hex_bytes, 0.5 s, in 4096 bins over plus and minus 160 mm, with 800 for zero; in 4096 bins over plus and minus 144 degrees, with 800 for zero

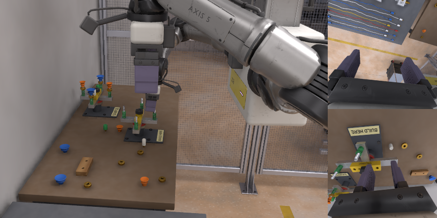R -35 569 1329, -10 100 0, 5 0 -100, 39. L -25 205 618, 0 100 0, -4 0 100, 94. Base. Camera 1592, 1 40 92, 100 -4 0

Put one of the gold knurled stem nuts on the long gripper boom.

75ABF3BF382B7CA94896B800800800800800800000800800800
